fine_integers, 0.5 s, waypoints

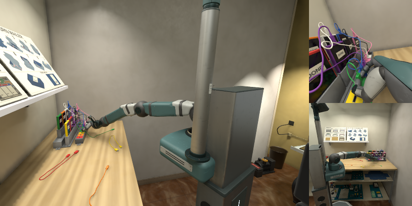R 853 380 42, 36 76 -54, 91 -42 2, 4, tips 21 32 108, 18 58 108, 7 45 64. Base. Camera -362 604 501, 78 -59 -20, -60 -80 3
85338,38029,4245,-20047,-13021,-11034,423,2094,3218,10751,1845,5823,10823,662,4457,6371,0,0,0

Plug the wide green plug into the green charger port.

85180,37997,4144,-20043,-13031,-11045,1233,1690,2760,10701,1759,6603,10781,664,4308,7427,-3,0,-11
